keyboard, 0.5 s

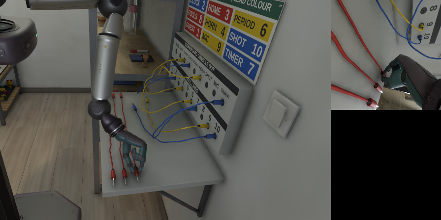R -23 587 581, 16 77 -62, 97 0 26, 0, tips 15 37 124, 16 60 126, 7 44 65, -10 40 58, -21 40 52. Base. Camera 607, 7 51 86, 99 -13 0

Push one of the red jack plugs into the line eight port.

> a4 r66 w13 k3 q15 j5 thumb -2 -17 10 index -3 16 12 middle 0 1 -1 ring -1 2 -1 little -1 2 -1
